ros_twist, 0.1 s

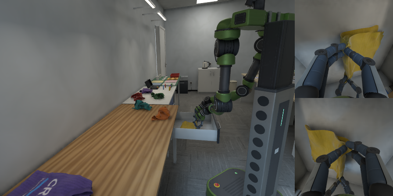R 551 -19 694, 11 17 -98, -54 -82 -21, 0, tips 0 0 143, 12 12 143, -12 9 148. L 435 90 694, 22 8 -97, 80 55 22, 0, tips 0 8 145, 12 -4 146, -12 -4 146. Base. Camera -610 1168 1411, 85 -45 -27, -49 -87 -6

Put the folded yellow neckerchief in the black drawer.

right_twist: {linear: {x: -0.046, y: -0.056, z: -0.078}, angular: {x: 0.06, y: -0.07, z: 0.01}}
right_gripper: {position: 0.000}
right_thumb: {thumb_x: 0.000, thumb_y: 0.000, thumb_z: 0.000}
right_index: {index_x: 0.000, index_y: 0.000, index_z: 0.000}
right_middle: {middle_x: 0.000, middle_y: 0.000, middle_z: 0.000}
left_twist: {linear: {x: -0.055, y: -0.056, z: -0.064}, angular: {x: 0.14, y: -0.05, z: 0.00}}
left_gripper: {position: 0.000}
left_thumb: {thumb_x: 0.000, thumb_y: 0.000, thumb_z: 0.000}
left_index: {index_x: 0.000, index_y: 0.000, index_z: 0.000}
left_middle: {middle_x: 0.000, middle_y: 0.000, middle_z: 0.000}
cmd_vel: {linear: {x: 0.000, y: 0.000}, angular: {z: 0.00}}
